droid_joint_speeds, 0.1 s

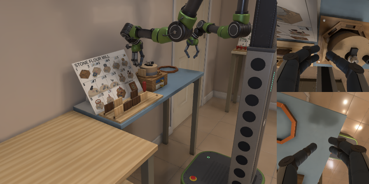R joints 29 -8 102 32 -70 124, 436 -357 962, 0 0 -100, -93 -38 0, 26, tips 0 -22 146, 12 20 147, -12 21 147. L joints 0 19 74 43 -94 96, 575 139 996, -6 -5 -100, 3 -100 5, 14, tips 0 16 145, 12 -15 147, -12 -15 147. Torso joints 834. Base. Camera -306 1272 1387, 57 -73 -38, -79 -61 -3

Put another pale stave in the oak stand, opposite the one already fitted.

[0.00, 0.00, 0.00, 0.00, 0.00, 0.00, 0.80, 0.000, 0.000, 0.000, 0.000, 0.000, 0.000, 0.000, 0.000, 0.000, 0.34, -0.71, 0.80, -0.30, 0.64, 0.87, 0.86, 0.000, 0.000, 0.000, 0.000, 0.000, 0.000, 0.000, 0.000, 0.000, 0.000, 0.000, 0.000, 0.00]
